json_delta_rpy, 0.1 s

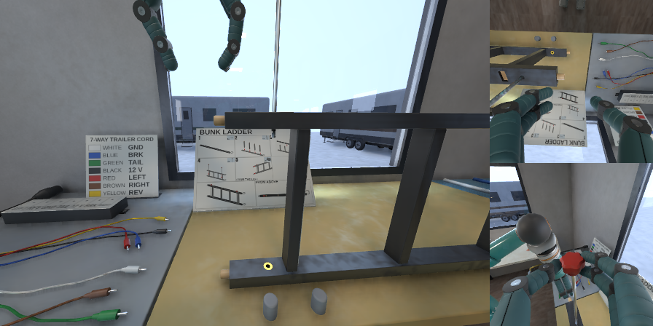R 457 -48 587, 19 94 -27, 98 -19 0, 24, tips 0 -22 145, 12 22 146, -12 17 146. L 452 64 380, 24 0 -97, -6 100 -2, 56, tips 0 37 146, 12 -35 146, -12 -36 146. Base. Head 0 14. Camera 201 0 295, 97 0 -24, 0 -100 0

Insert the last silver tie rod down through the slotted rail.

{"right": {"position": {"x": -0.1, "y": -0.4, "z": -18.4}, "grip": 0.07}, "left": {"grip": 0.45}}
